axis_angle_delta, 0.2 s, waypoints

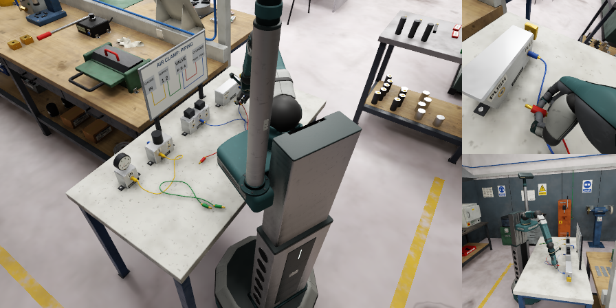R 650 -199 34, 17 48 -86, 31 -85 -42, 1, tips 14 35 106, 18 56 108, 6 45 62. Base. Camera -534 521 1105, 60 -34 -72, -50 -87 0

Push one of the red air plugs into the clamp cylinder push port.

position: 0.0 0.0 0.0; rotation: -0.41 -0.63 -0.66 0.1; gripper: 0.0; thumb: 0.3 1.9 -1.2; index: 0.5 -2.1 -1.7; middle: 0.0 -0.1 0.1
base: 0.0 0.0 0.0
